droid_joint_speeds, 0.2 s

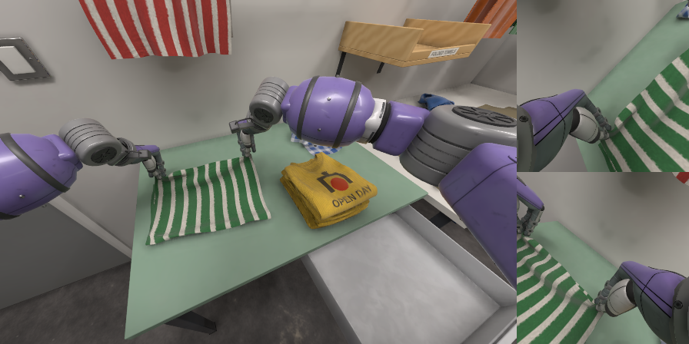R joints 116 20 -87 84 62 -61 43, 615 38 908, 0 0 -100, 88 47 0, 0, tips 15 41 125, 22 48 125, 8 50 126, -13 47 122. L joints 90 66 -64 106 51 -63 47, 565 308 860, 0 0 -100, -100 -7 0, 0, tips 14 -42 125, 23 -51 126, 2 -49 126, -13 -47 121. Torso joints 366. Base. Head 0 45. Camera 187 0 1247, 71 0 -71, 0 -100 0

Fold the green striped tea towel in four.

[0.00, -0.01, 0.00, 0.02, -0.04, -0.03, 0.07, 1.00, 0.000, 0.000, 0.000, 0.000, 0.000, 0.000, 0.000, 0.000, 0.000, 0.000, 0.000, 0.000, 0.03, 0.21, 0.10, 0.38, 0.02, -0.26, 0.27, 1.00, 0.000, 0.000, 0.000, 0.000, 0.000, 0.000, 0.000, 0.000, 0.000, 0.000, 0.000, 0.000, 0.000, 0.000, 0.000, 0.00, 0.00, 0.00]
